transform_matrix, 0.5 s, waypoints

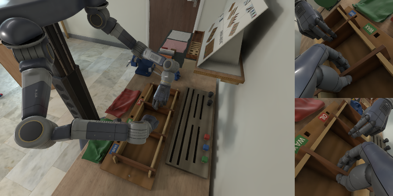R 514 -167 79, 0 8 -100, 2 100 8, 8, tips 15 35 124, 25 57 126, 7 58 125, -10 43 56, -22 42 51. L 515 0 77, -2 -8 -100, 6 100 -8, 8, tips 17 -36 125, 25 -59 125, 9 -58 125, -10 -43 56, -22 -42 51. Base. Camera 642 -518 720, -23 64 -74, 94 35 1
right matrix: -1.000 0.016 0.000 0.514 0.016 0.997 0.076 -0.167 0.001 0.076 -0.997 0.079; gripper: 0.008; thumb: 0.015 0.035 0.124; index: 0.025 0.057 0.126; middle: 0.007 0.058 0.125; ring: -0.010 0.043 0.056; little: -0.022 0.042 0.051
left matrix: -0.998 0.056 -0.015 0.515 0.057 0.996 -0.075 0.000 0.011 -0.076 -0.997 0.077; gripper: 0.008; thumb: 0.017 -0.036 0.125; index: 0.025 -0.059 0.125; middle: 0.009 -0.058 0.125; ring: -0.010 -0.043 0.056; little: -0.022 -0.042 0.051
base: 0.000 0.000 0.000

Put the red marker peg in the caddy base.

right matrix: -1.000 0.016 0.001 0.514 0.016 0.997 0.076 -0.167 0.001 0.076 -0.997 0.079; gripper: 0.022; thumb: 0.015 0.028 0.124; index: 0.024 0.066 0.126; middle: 0.007 0.065 0.125; ring: -0.010 0.041 0.063; little: -0.021 0.040 0.056
left gripper: 0.022; thumb: 0.016 -0.028 0.125; index: 0.024 -0.065 0.125; middle: 0.007 -0.065 0.125; ring: -0.010 -0.041 0.063; little: -0.021 -0.040 0.057
